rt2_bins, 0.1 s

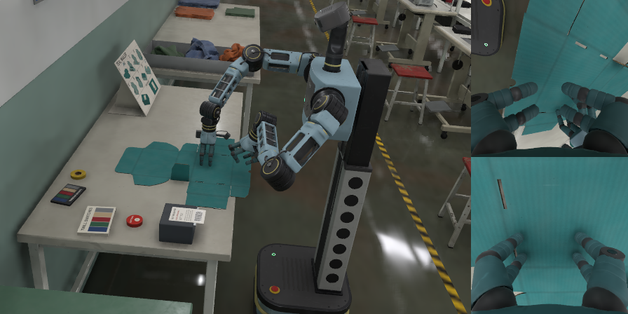R 495 -54 797, 0 0 -100, 0 100 0, 75, tips 18 -46 131, 19 45 131, -19 46 131, -19 -46 131. L 354 48 849, 37 -12 -92, 87 38 31, 28, tips 19 22 109, 19 -22 109, -19 -22 109, -19 23 109. Base. Camera 362 1748 1807, 1 -88 -48, -99 -5 8

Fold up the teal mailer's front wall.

0 128 128 128 128 128 128 81 128 128 128 128 128 128 128 128 128 128 128 128 121 112 118 141 122 112 189 128 128 128 128 128 128 128 128 128 128 128 128 128 128 128
